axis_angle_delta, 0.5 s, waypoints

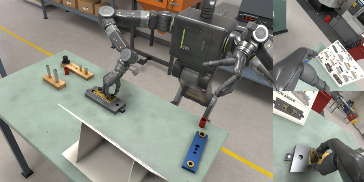R 444 -242 69, -1 -1 -100, 92 -39 0, 23, tips 15 27 124, 24 64 125, 6 65 125, -10 43 56, -22 42 51. L 405 215 370, 57 -68 -47, -55 -73 40, 96, tips 15 12 123, 21 -106 124, 4 -106 125, -13 -107 122, -28 -104 102. Base. Camera 1087 369 816, -63 -45 -63, -61 79 5

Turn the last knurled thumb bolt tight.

right position: -0.1 0.0 0.0; rotation: 0.01 0.00 1.00 51.0; gripper: 2.4; thumb: 0.0 0.0 0.0; index: 0.0 0.2 0.0; middle: 0.0 0.1 0.0; ring: 0.0 -0.3 0.8; little: 0.1 -0.2 0.6
left position: -0.1 -0.1 0.0; rotation: -0.24 0.86 0.45 0.1
base: 0.0 0.0 0.0
